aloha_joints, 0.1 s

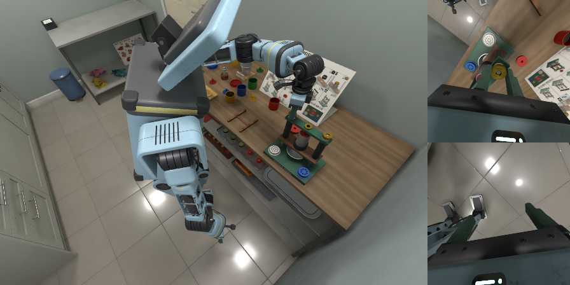R joints 19 23 -73 41 24 -21 52, 118 -300 393, 0 0 -100, -2 -100 0, 110. L joints 114 -3 -81 66 -88 100 -143, 499 -67 1104, 0 0 -100, 53 85 0, 31. Torso joints 474. Base. Camera 142 -610 1716, 2 60 -80, 99 -14 -8
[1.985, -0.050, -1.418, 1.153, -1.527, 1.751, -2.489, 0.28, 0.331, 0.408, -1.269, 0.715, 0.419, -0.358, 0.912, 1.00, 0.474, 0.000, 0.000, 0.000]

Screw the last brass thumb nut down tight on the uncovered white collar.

[1.985, -0.047, -1.418, 1.157, -1.528, 1.751, -2.495, 0.40, 0.331, 0.407, -1.269, 0.714, 0.420, -0.358, 0.912, 1.00, 0.474, 0.000, 0.000, 0.000]
